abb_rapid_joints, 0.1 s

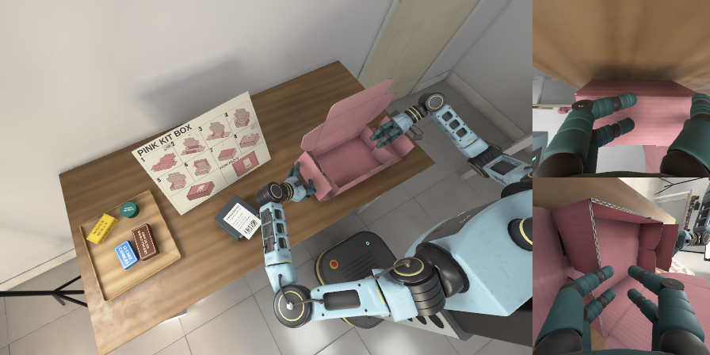R joints 27 35 -19 100 92 -86 -59, 471 -110 97, 0 81 -58, -1 58 81, 17, tips 19 -17 131, 19 17 131, -19 17 131, -19 -16 131. L joints 31 67 -39 98 122 -70 -169, 444 215 68, 1 -81 -59, 100 1 0, 65, tips 19 91 116, 19 10 116, -19 10 116, -19 92 115. Torso joints 631. Base. Camera 225 535 898, 36 -21 -91, -48 -88 1
T_ROB_R: MoveAbsJ [27.0,35.3,-19.2,99.9,91.9,-85.6,-59.1], vmax, fine, tool0;
T_ROB_R: g_MoveTo 17.4;
T_ROB_R: Set_thumb [18.6,-17.0,131.0];
T_ROB_R: Set_index [18.6,16.6,131.2];
T_ROB_R: Set_middle [-18.6,16.6,131.2];
T_ROB_R: Set_ring [-18.6,-16.0,130.8];
T_ROB_L: MoveAbsJ [31.0,66.6,-39.3,97.9,121.8,-70.2,-168.7], vmax, fine, tool0;
T_ROB_L: g_MoveTo 64.7;
T_ROB_L: Set_thumb [18.9,90.8,115.6];
T_ROB_L: Set_index [18.6,9.9,115.8];
T_ROB_L: Set_middle [-18.6,9.9,115.8];
T_ROB_L: Set_ring [-18.6,92.0,115.3];
Set_torso [631.4];
Set_base [0.0,0.0,0.0];

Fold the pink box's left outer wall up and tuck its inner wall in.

T_ROB_R: MoveAbsJ [26.4,34.6,-19.5,98.0,92.1,-85.4,-60.9], vmax, fine, tool0;
T_ROB_R: g_MoveTo 32.2;
T_ROB_R: Set_thumb [20.5,-31.7,133.3];
T_ROB_R: Set_index [18.6,16.7,131.2];
T_ROB_R: Set_ring [-18.6,-40.0,133.8];
T_ROB_L: MoveAbsJ [31.4,66.0,-39.5,97.5,121.4,-70.4,-168.3], vmax, fine, tool0;
T_ROB_L: g_MoveTo 64.3;
T_ROB_L: Set_thumb [18.9,91.4,115.5];
T_ROB_L: Set_index [18.6,9.8,116.3];
T_ROB_L: Set_middle [-18.6,9.4,115.6];
T_ROB_L: Set_ring [-18.6,92.3,115.0];
Set_torso [630.3];
Set_base [-0.1,0.0,0.0];
